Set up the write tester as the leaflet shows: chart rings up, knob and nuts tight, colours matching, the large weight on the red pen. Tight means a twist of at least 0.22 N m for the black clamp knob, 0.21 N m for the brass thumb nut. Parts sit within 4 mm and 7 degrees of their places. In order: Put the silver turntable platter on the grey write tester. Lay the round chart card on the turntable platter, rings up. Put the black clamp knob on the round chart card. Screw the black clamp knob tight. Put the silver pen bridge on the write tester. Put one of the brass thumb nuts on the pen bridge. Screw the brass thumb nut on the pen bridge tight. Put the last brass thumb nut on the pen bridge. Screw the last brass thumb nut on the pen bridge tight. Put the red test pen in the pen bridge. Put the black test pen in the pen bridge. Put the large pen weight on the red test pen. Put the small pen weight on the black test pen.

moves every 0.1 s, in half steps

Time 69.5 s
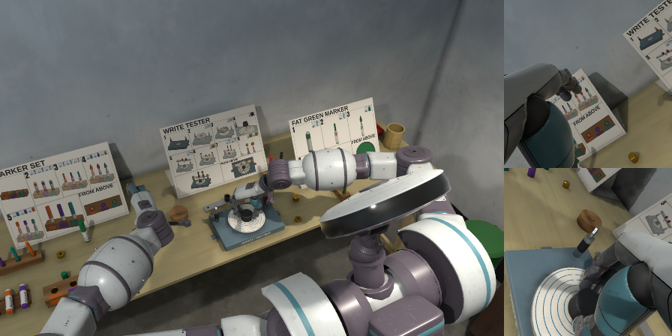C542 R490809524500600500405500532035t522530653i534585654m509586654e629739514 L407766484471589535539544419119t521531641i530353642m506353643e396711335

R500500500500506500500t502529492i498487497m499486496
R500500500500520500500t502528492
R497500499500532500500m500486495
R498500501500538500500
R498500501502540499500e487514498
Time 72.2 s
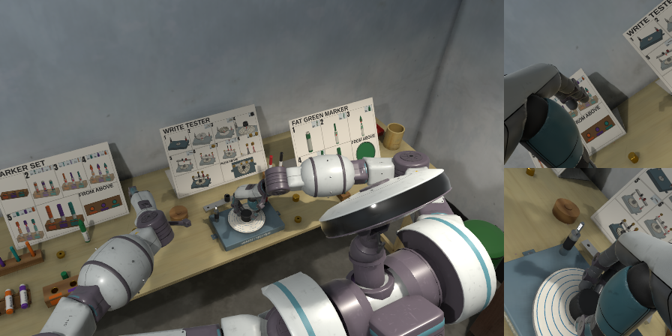C542 R490809524500600500418500557033t519531653i534583654m509586654e627743513 L407766484471589535539544419119t522514652i534370654m508370654e396711335

hold
Rt509518496i498492498m500491497 L501500502500502500500t500496501i500506501m501504500
Rt501503500i500499500m500498500 L506498508498504501500t500493501i500509501m501507500
R500496500t499500500i500501500m500501500 L517498520499510503500t500490501i500511500m500510500
R500486500t500499500 L530498536498518505500t499494500i500504499m500506500
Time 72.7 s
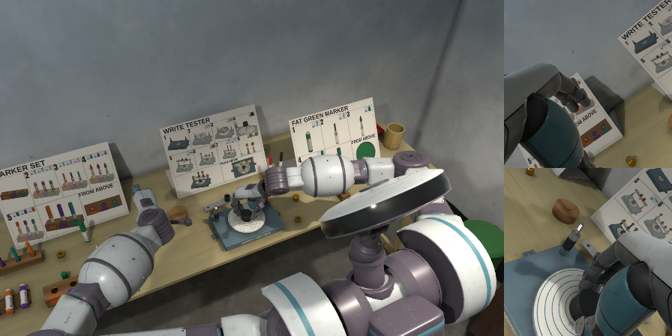C542 R490809523500600500418500558037t519529653i534585655m509588655e627743513 L409766487472589536534544417105t522505653i534381655m509378654e395711337

R500468500i500501500e501480506 L543498552497526508500t499495500i500504500m500506501
R500438500t500499500i500501500m500500499e500464509 L555494566496532509500m500502500
R505416502501502502500t500497500i500504500m500504500e509456509 L560494572494536510500t500493501i500505501m500504500
R515398508504504503500t501493500i500508500m500508500e522452507 L564494575494540510500t500499500i500501500m500502500
R532396513507506505500t502491500i499510500m500509500e538454503 L564498575494540510500
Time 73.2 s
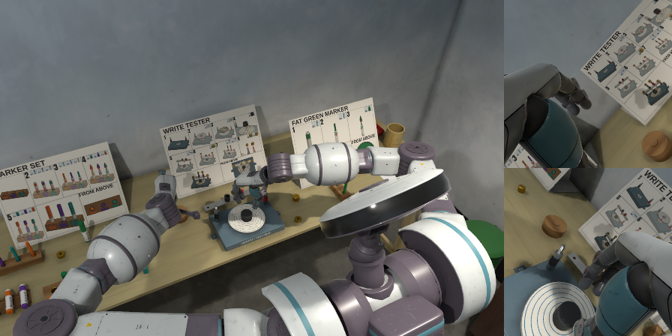C542 R492790524499600502420498560047t519524653i534591655m509593655e629735515 L424765504475589539504541409095t521499654i534385655m509383654e394708352

R551402523511508508500m500505500e561458495 L562496576493540508500e504470577
R570418531515512512500t501497500e583468486 L561498574492540506500i500499500e510462583
R587438538521514514500 L561500574491538505500e513454590
R598454541522516516500 L561506574488538504500e520440594
R605468545522518516500 L559506573486538503500
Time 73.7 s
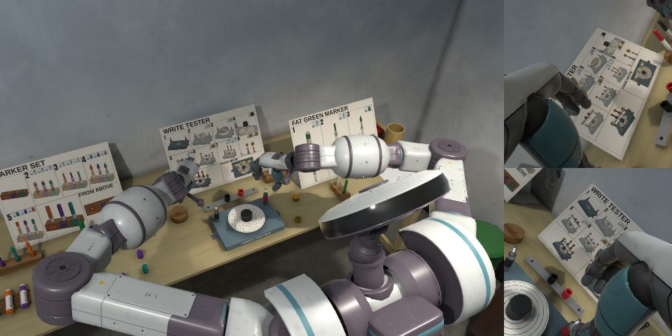C542 R511772534488597519429478567056t521520653i533596655m509596655e650728511 L440766523484591539470533410097t521501653i534383655m509383655e397698374

R598470546521516514500 L554498569486536503500
R583496533516514510500 L543514552485530501500
R566492531513512507500 L530504545489522501500e542434575
R560492528510510506500t501500500 L526502541491520500500e530476561
R566492531510512506500 L530512541487522500500e513536554
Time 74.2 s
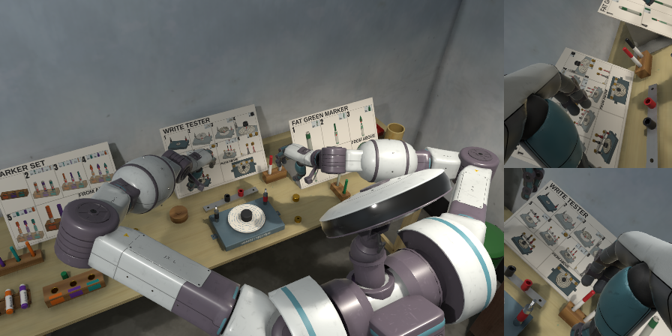C542 R530768543482593532439464570056t521520653i533596655m509596655e671729501 L450768535490594532449523417097t521501653i534383655m509383655e407680396

R576488537510514506500e563488460 L536506551484526499500e508566559
R589496541509516504500e567484456 L542516555481530499500e516586569
R598498548508518503500 L548516561479532499500e528580584
R603500550505518502500 L549520563479532499500e542570593
R604500552504518503500 L550520564479534499500e558556603
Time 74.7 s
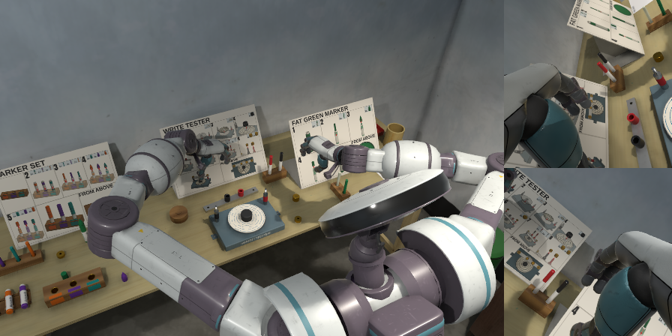C542 R554767555485590541451457576056t522520653i533596655m509596655e687725490 L461771550497599517428510431097t521501653i534383655m509383655e412698415

R599500547503518501500 L548528561479534499500e572550611
R588502542502516499500 L549540560478532500500e585550611
R570502534502514499500 L543558552480526501500e586552599
R547502525 L532568540487520500500e574550576
R525502514500506500500 L517572525491512500500e555548553
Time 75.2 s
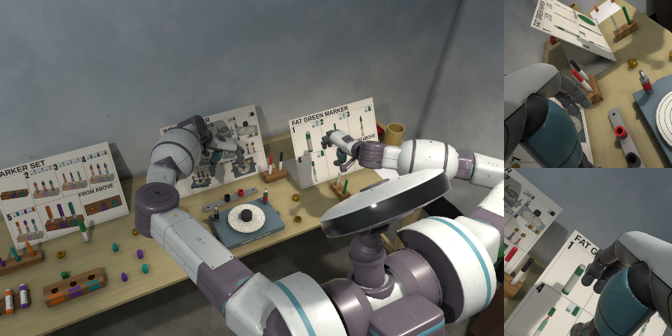C542 R572767565489589544460456580056t522520653i533596655m509596655e697722480 L472784562501600501414501450097t521501653i534383655m509383655e432712440

R509500504 L509570513496506500500e535542529
L503564505
L501546502501500502500
L500528500
L502512499
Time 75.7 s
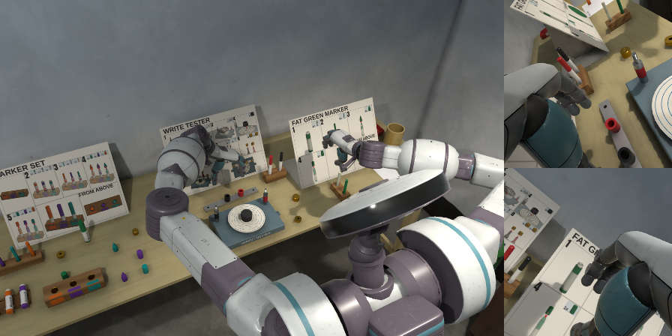C542 R572767565490589544461456581056t522520653i533596655m509596655e698722480 L473796563500600500413500451097t521501653i534383655m509383655e437720445

hold
hold
hold
L502508499
L506518495500502500500
L515536490
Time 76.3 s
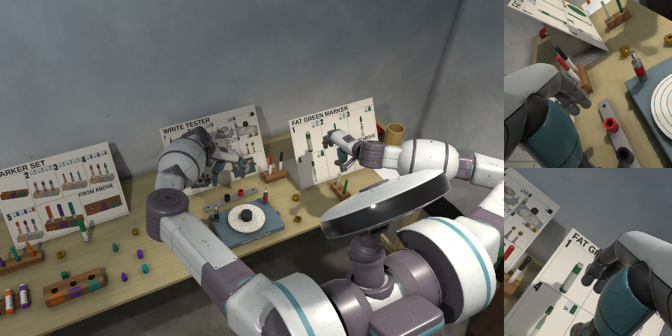C542 R573767565490589544461456581056t522520653i533596655m509596655e698722480 L473798562500600500413500451097t521501653i534383655m509383655e437721445

L520548487e497518495
L519558485e498522496
L514556488e501526497
L510554493e504530500
L504546498e508526503
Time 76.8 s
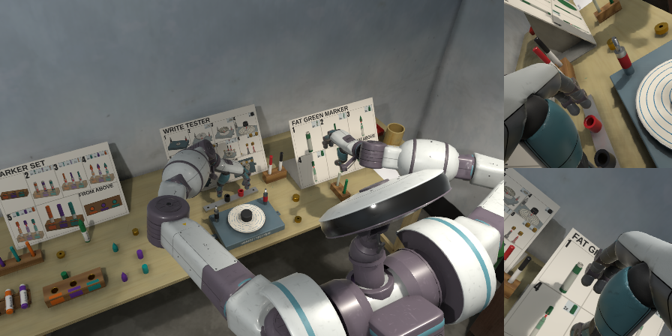C542 R572767565490589544461456581056t522520653i533596655m509596655e698722480 L477811560500600500412500452097t521501653i534383655m509383655e438727444

L502538499
L502526499
L500512500
hold
L500500500
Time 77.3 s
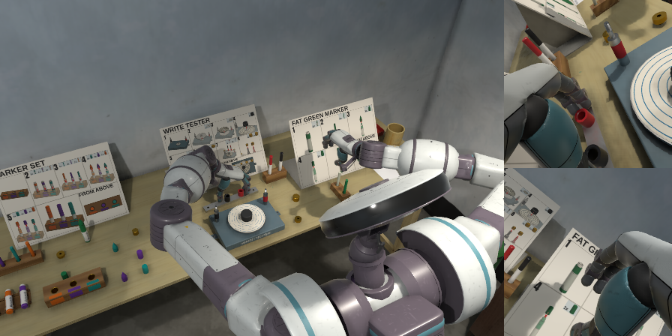C542 R573767565490589544461456581056t522520653i533596655m509596655e698722480 L477817559500600500412500452097t521501653i534383655m509383655e439731444

hold
Lt500498500i500501500m500502500
Lt500495500i500505500m500505500
Lt500492500i500508500m500508500
Lt500490500i500511500m500510500
Lt500489500i500511500m500511500
Lt500489500i500498500m500511500
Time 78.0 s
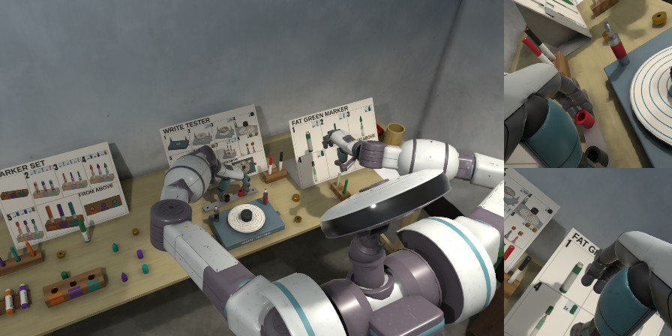C542 R573767565490589544461456581056t522520653i533596655m509596655e698722480 L478817560500600500412500452080t521493653i534393655m509393655e439731444

Lt500497500i499500500m500500499
Lt501492500i499503500m500501499
Lt500489500i499508500m500502499
Lm500504500
L500498500t500487500i499510500m500506500
L500488500
L500474500
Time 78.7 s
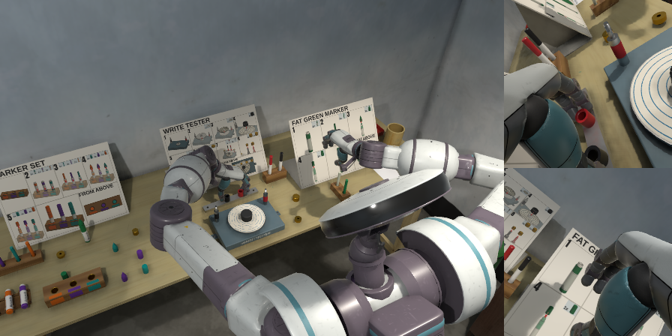C542 R573767565490589544461456581056t522520653i533596655m509596655e698722480 L477817559500600500412500452077t521491653i534392655m508394655e439731444

L500446500
L500420500e484452495
L501396502e484436495
L500386500e485434492
R502500499 L503382494e482432487
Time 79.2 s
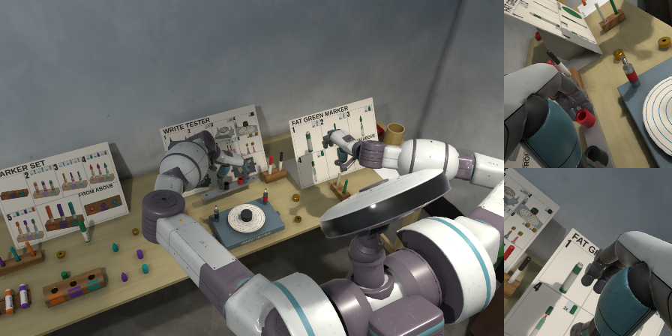C542 R573767565490589544461456581056t522520653i533596655m509596655e698722480 L477796560500600500413500452077t521491653i534392655m508395655e435719443

L508390485499502498500e478436480
L522416455499506498500e464444467
L533450426499508498500e452458451
L538488417500508500500e452480451
L532514431500506500500e464498462
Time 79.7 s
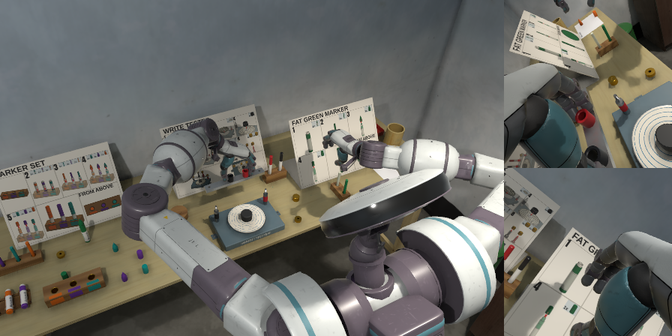C542 R573767565490589544461456581056t522520653i533596655m509596655e698722480 L483779547500600501411500455077t521491653i534392655m508395655e425706433

L521532458e482508478
L509528486e495510494
L502518499e501510502
Le502508504
hold
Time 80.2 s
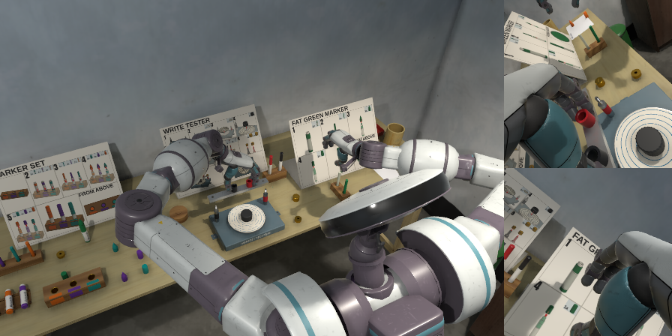C542 R573767565490589544461456581056t522520653i533596655m509596655e698722480 L486785542500600500410500457077t521491653i534392655m508395655e423708431

hold
hold
hold
L502500495
L507502487
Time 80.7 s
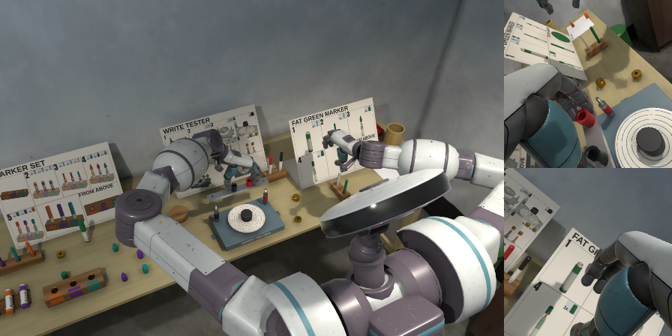C542 R573767565490589544461456581056t522520653i533596655m509596655e698722480 L486785541500600500410500457077t521491653i534392655m508395655e423708430

L511504478500498500500
L516506474500496500500
L512510480
L506512490500498500500
L501510497t502487500i498509500m501504499
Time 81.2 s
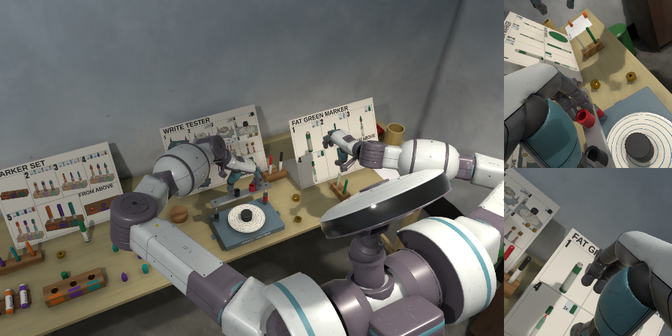C542 R573767564490589544461456581056t522520653i533596655m509596655e698721480 L489787537500600500411500455077t521491653i534392655m508395655e420708428

hold
hold
hold
hold
hold
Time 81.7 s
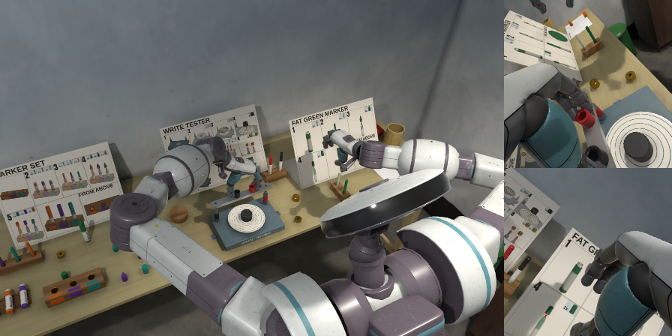C542 R573767565490589544461456581056t522520653i533596655m509596655e698721480 L489788536500600500411500455077t522491653i534392655m509395654e420708428

L500500500e502494504
L501502502497500499500e505494506
L501506502497502499500
L500508500
L499512498
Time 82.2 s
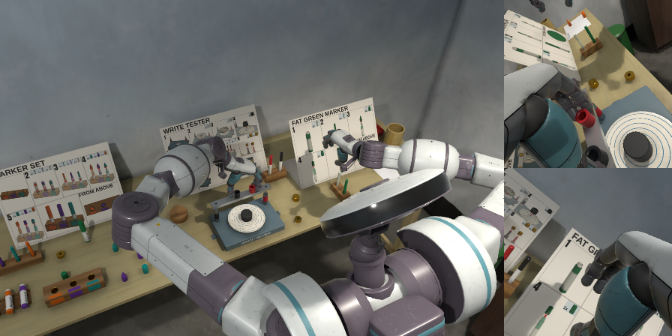C542 R573767565490589544461456581056t522520653i533596655m509596655e698721480 L489789537501600499411500455077t522491653i534392655m509395654e421709429

L500508500
L500508500
L502510499
L502510499
L502510499
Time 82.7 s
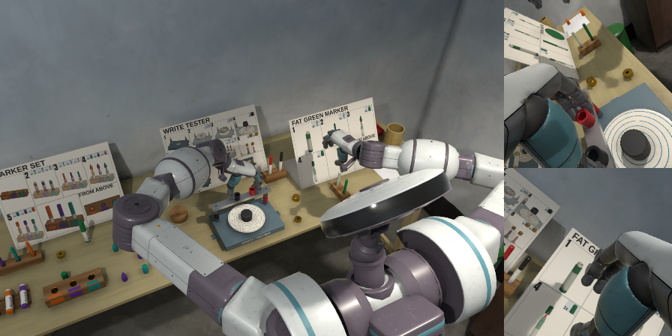C542 R573767565490589544461456581056t522520653i533596655m509596655e698721480 L489792537501600499410500455077t522491653i534392655m509395654e421710429

L500508500
L500510500
L500510500
L500510500
L500508500t500487500m501504500
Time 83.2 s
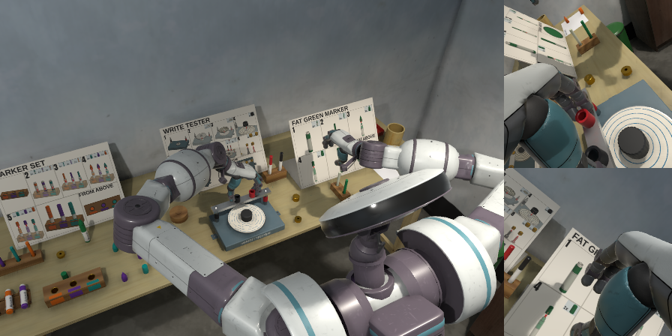C542 R573767565490589544461456581056t522520653i533596655m509596655e698721480 L489795537501600499410500455077t522491653i534392655m509395654e421712429

L500506500
L500504500
hold
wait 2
R494502492t500504500i500496500m500496500 L500504500t500493500i499504500m501502500
R486502482496500500500t500507500i500495500m500495500 L500502500t500499500i500501500m500501500
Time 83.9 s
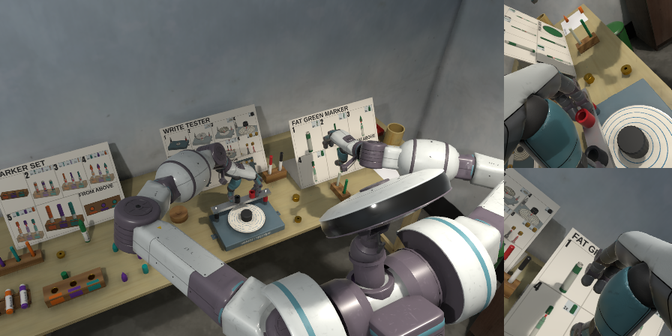C542 R572767564490589544461456581055t522520653i533596655m509596655e698721480 L489795537500600499411500455078t521491653i534392655m509395655e422713429

R473504469490498498500t500505500i500495500m500495500 L500492500t500501500i500499500m500499500
R461506455485498497500t500504500i500495500m500495500 L500478500m500499500e499480498
R447512437479500495500t500503500i500495500m500495500 L500450500t500501500i500499500m500498500e495468496
R441516427475500495500t500503500i500496500m500496500 L496426497500498500500t500501500i500499500e492456489
R442520429474500493500t500499500i500499500m501500500 L481416485504490500500t500505500i500495500m500494500e474450464
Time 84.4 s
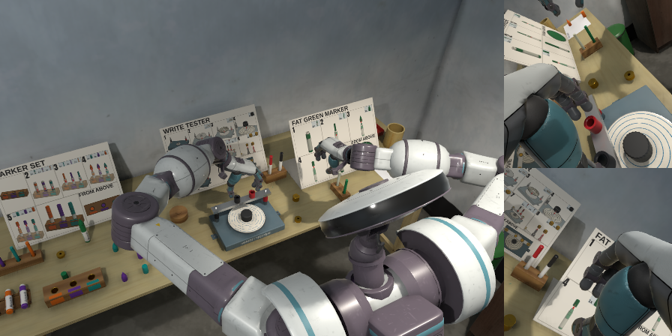C542 R562771551492595530459469586040t522527653i533587655m509587655e691724486 L489787536500600499411500455081t521493653i534390655m509393655e421708428

R447518437474500493500t500504499i500497499m500498499 L462412475512480501500t500508500i500492500m500490500e459442438
R459520452478500493500t500501500i500499500m500499500 L447438463518472500500m500491500e447450415
R471514466484500495500m500499500 L440462459520468499500e448452405
R483510480489500497500t500505500i500498500m500498500 L439478457520466499500
R489508488492500497500t500501500i501500500m500500501 L442480458521466501500
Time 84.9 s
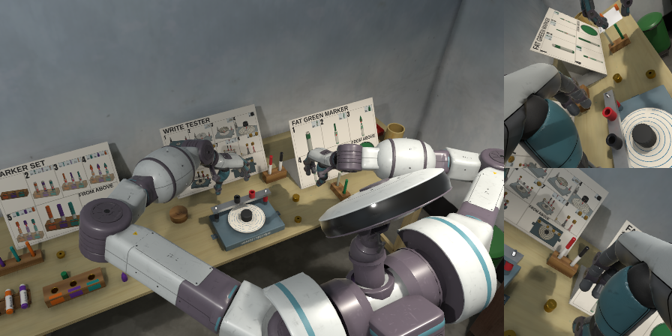C542 R553774539496599515458485590037t522529653i533586655m509586654e682724493 L476772529499599513424507435098t521501653i534382655m509383655e409694408

R486520482490498498500i500501500m500500501 L443488455521466501500
R478524475487498498500i500501500m500501500 L442482458522466500500
R475540470485500497500 L442484458520468499500e482452423
R474552473487500496500 L445488459517470498500e479486425
R480562479489500497500 L445490459515468499500e466542414
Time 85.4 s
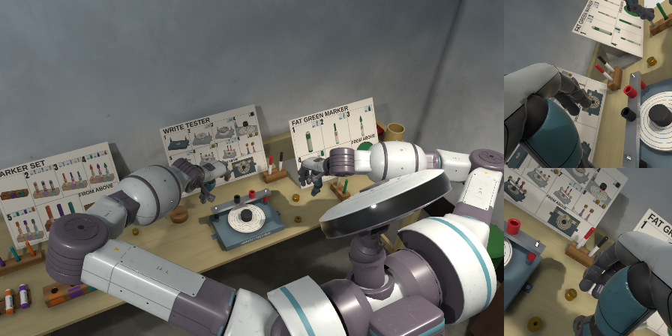C542 R548783532499600504458496590036t522530653i534586654m509586654e677728497 L461769518493596529446521418098t521502653i534382655m509383655e402685387

R487562489494500497500 L439488457515466499500
R495566494 L431492455515464499500
R498562496 L428490454517462498500
R502548499e499514498 L430492453515462499500
R502536499 L430494453514462497500
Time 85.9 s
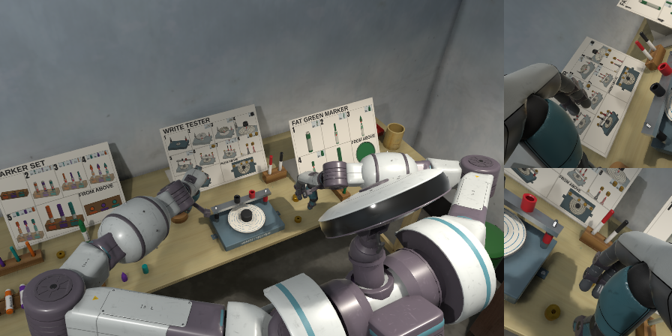C542 R547798530501600501457500590036t522530653i534586654m509586654e674734498 L444766508484591538474533409098t521502653i534382655m509383655e395702363

R501520502 L428498452512462496500e495534430
R500510500498500501500 L425502451511460494500e498526431
L426502453508460494500e500522439
L426498453507460492500e502518443
L425512451504462491500e503518449
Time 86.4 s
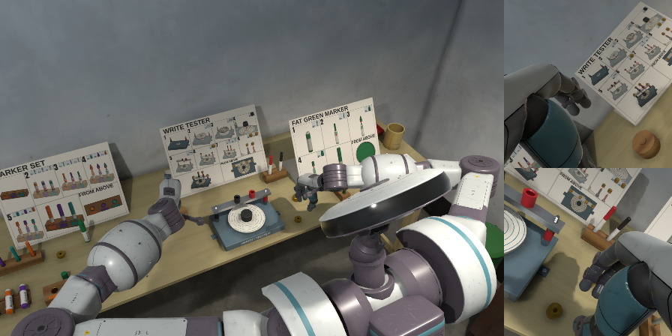C542 R547801530500600500458500591036t522530653i534586654m509586654e674734498 L426766495477589539508541409098t521502653i534382655m509383655e395709346

L423504452507462492500e504512448
L429504456505464493500
L439504462503468494500
L456506471503476496500
L470504482501484497500
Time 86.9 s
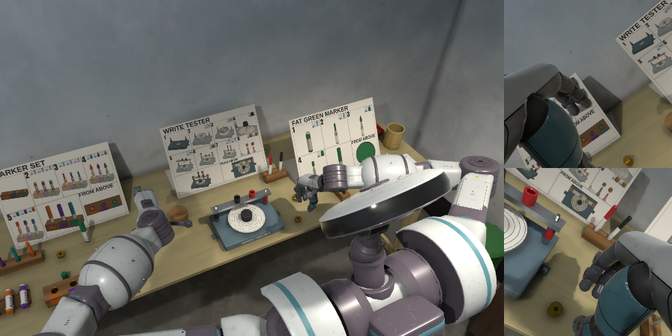C542 R547801530500600500458500591036t522530653i534586654m509586654e674734497 L409767485472589535536544418098t521502653i534382655m509383655e396712335

L484502490
L494500497500496500500
hold
hold
R496508500
